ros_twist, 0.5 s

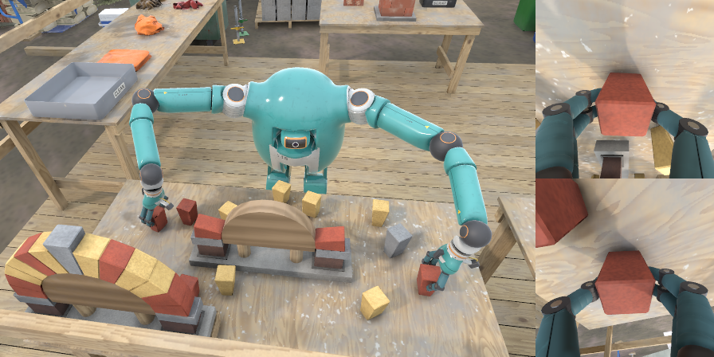R 429 -492 826, -7 -23 -97, 95 -30 0, 51, tips 0 -33 145, 12 34 146, -12 34 146. L 569 461 825, -2 -24 -97, 100 -6 0, 51, tips 0 34 145, 12 -34 146, -12 -34 146. Base. Camera 1215 91 1795, -72 -14 -68, -15 99 -4

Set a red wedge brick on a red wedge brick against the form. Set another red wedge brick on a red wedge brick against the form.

right_twist: {linear: {x: 0.000, y: 0.000, z: 0.073}, angular: {x: 0.00, y: 0.00, z: 0.00}}
right_gripper: {position: 0.036}
right_thumb: {thumb_x: 0.000, thumb_y: 0.000, thumb_z: 0.000}
right_index: {index_x: 0.000, index_y: 0.000, index_z: 0.000}
right_middle: {middle_x: 0.000, middle_y: 0.000, middle_z: 0.000}
left_twist: {linear: {x: -0.002, y: -0.001, z: 0.073}, angular: {x: 0.00, y: 0.00, z: 0.00}}
left_gripper: {position: 0.036}
left_thumb: {thumb_x: 0.000, thumb_y: 0.000, thumb_z: 0.000}
left_index: {index_x: 0.000, index_y: 0.000, index_z: 0.000}
left_middle: {middle_x: 0.000, middle_y: 0.000, middle_z: 0.000}
cmd_vel: {linear: {x: 0.000, y: 0.000}, angular: {z: 0.000}}
